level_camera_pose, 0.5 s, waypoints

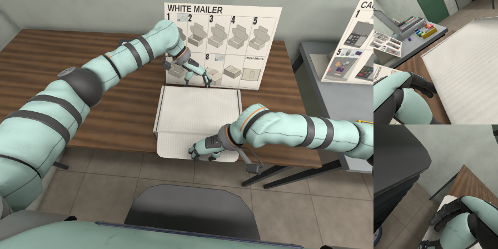R 45 470 138, -1 100 -7, -100 0 8, 26, tips 13 20 104, 18 59 106, 4 58 105. L 29 473 411, -2 97 -24, -100 -2 2, 64, tips 12 -2 106, 17 -78 106, 4 -79 105. Base. Head 6 54. Camera 568, -1 88 47, 100 1 0
R511618284499600493400500508026t500500500i500500500m500500500 L507618353498597476400498502064t500500500i500500500m500500500 B500500500 E500500

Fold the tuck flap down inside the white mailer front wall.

R512622288500600500400500508028m500503502 L507618353498597476400498502062t501499500i500501500m500501500
